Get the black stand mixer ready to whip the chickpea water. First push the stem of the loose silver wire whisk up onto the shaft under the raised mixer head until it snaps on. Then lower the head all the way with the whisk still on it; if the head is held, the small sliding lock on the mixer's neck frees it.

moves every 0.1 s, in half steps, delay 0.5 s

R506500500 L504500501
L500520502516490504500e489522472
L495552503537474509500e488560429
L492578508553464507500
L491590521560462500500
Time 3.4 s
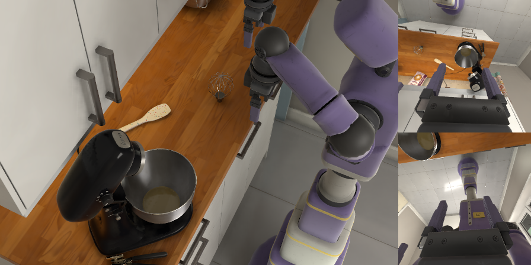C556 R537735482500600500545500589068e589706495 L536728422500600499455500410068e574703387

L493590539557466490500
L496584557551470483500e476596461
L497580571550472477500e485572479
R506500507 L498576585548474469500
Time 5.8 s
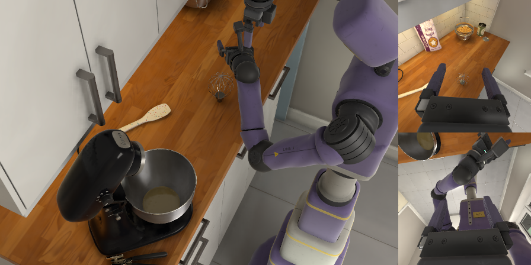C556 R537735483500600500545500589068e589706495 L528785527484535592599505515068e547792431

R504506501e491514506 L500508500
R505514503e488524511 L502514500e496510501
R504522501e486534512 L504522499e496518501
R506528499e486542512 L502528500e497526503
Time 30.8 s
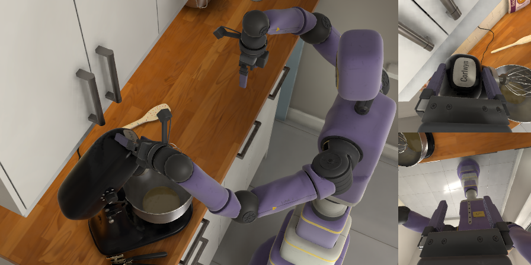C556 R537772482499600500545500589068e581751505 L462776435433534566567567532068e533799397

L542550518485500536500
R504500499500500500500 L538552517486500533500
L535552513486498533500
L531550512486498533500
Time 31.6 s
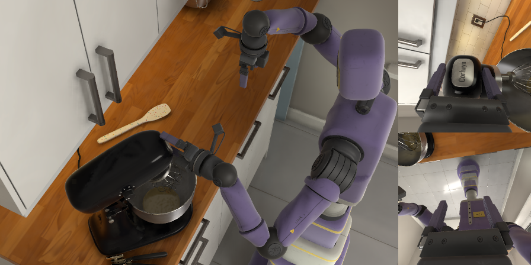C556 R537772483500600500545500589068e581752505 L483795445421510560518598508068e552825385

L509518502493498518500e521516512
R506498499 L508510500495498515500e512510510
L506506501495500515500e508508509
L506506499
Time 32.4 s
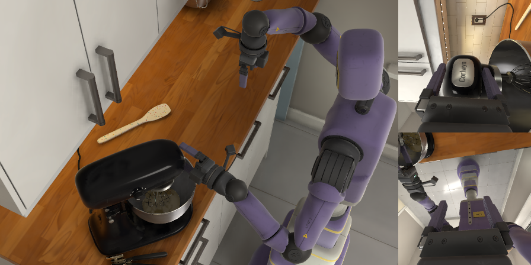C556 R537772482500600500545500589068e581751505 L490814449420493560486599493068e570839389

hold
hold
L502496500
hold
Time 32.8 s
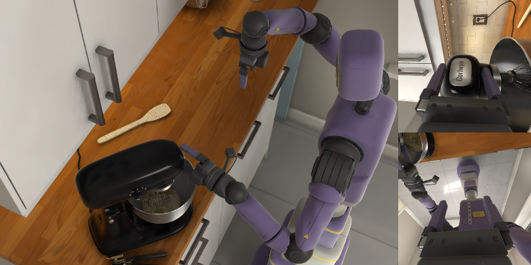C556 R537772482500600500545500589068e581751505 L490815448421491560483598491068e571840389

hold
hold
L522498510500504500500
L541496522500510500500e513508505
L554492546500518502500e510514518
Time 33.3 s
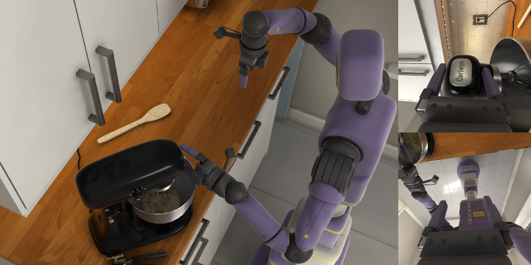C556 R537772482500600500545500589068e581751505 L490815448421491560483598491068e571840389

L559486568500524502500e497512523
L557476572500526500500e484506522
L551472561500522500500e477500519
L534480536500514500500e482498512
L515492513
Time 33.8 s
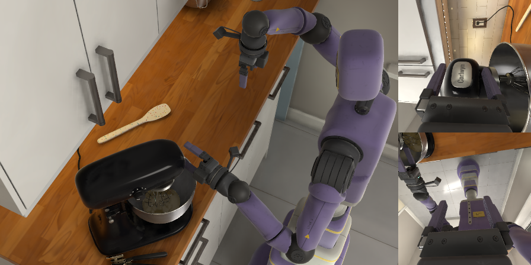C556 R537772482500600500545500589068e581751505 L494815451423491563482598492068e573841390

hold
hold
hold
hold
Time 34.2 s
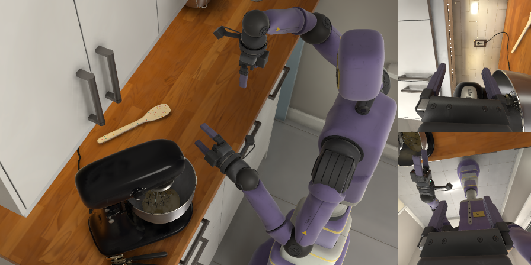C556 R537772482500600500545500589068e581751505 L505811465434491575481598495068e572843395

hold
hold
hold
hold
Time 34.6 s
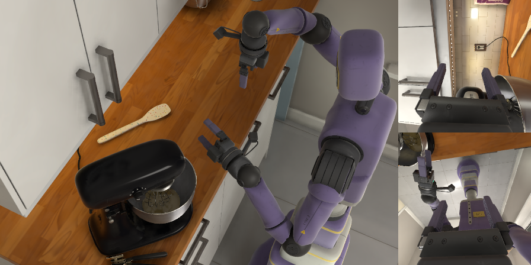C556 R537772482500600500545500589068e581751505 L507810466436491576481598496068e571843395

hold
hold
hold
hold
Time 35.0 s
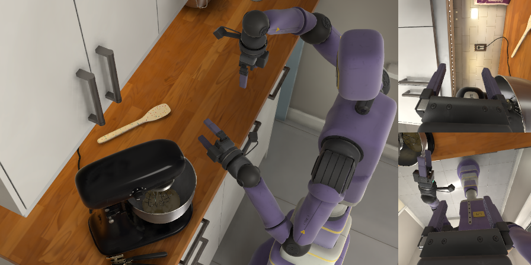C556 R537772482500600500545500589068e581751505 L507810466436491576481598496068e571843395

hold
hold
hold
hold
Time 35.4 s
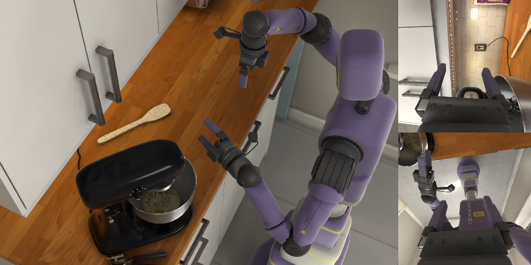C556 R537772482500600500545500589068e581751505 L507810466436491576481598496068e571843395

done
